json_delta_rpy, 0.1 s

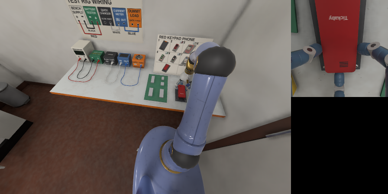R 521 -105 39, -2 1 -100, 62 78 0, 58, tips 0 -39 146, 34 19 147, -29 16 146. Base. Camera 12 155 618, 57 3 -82, 5 -100 0

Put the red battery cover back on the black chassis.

{"arm": {"position": {"x": 0.0, "y": 0.0, "z": 3.4}, "grip": 0.49, "thumb": {"thumb_x": 0.0, "thumb_y": -5.4, "thumb_z": 0.0}, "index": {"index_x": 4.0, "index_y": 2.6, "index_z": 0.0}, "middle": {"middle_x": -6.9, "middle_y": 4.6, "middle_z": 0.0}}}
